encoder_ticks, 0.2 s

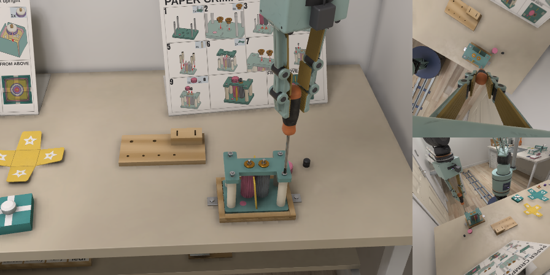R joints 57 33 83 0 64 -80, 489 -700 287, 0 0 -100, 39 -92 0, 28. Torso joints 46. Base. Camera -322 -510 869, 77 -3 -63, -5 -100 0
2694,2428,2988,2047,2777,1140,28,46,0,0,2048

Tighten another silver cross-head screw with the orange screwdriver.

2694,2430,2988,2047,2775,947,20,46,0,0,2048
